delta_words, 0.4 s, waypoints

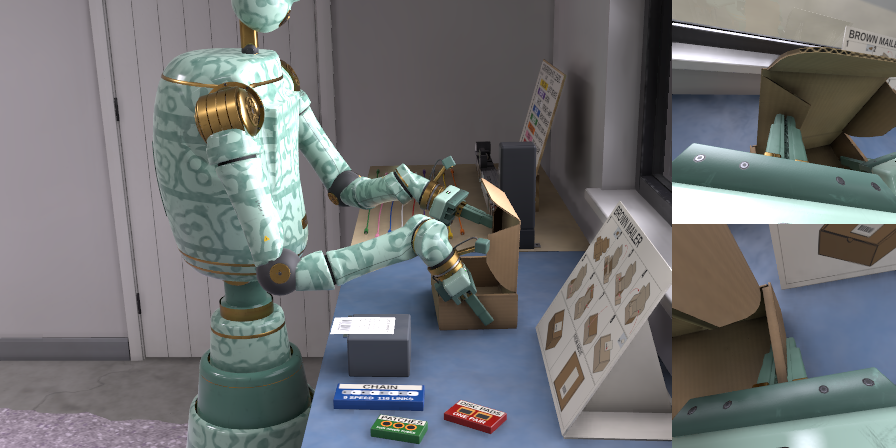R 271 675 1621, 57 82 -2, -4 0 -100, 9. L 310 534 1814, 86 34 -38, -41 2 -91, 2. Base. Camera 702, -1 28 96, 100 4 0

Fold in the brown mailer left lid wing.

R down 5 tipaway 0 close 9 L right 53 down 18 near 18 ccw 8 tipright 1 open 4 B500500500
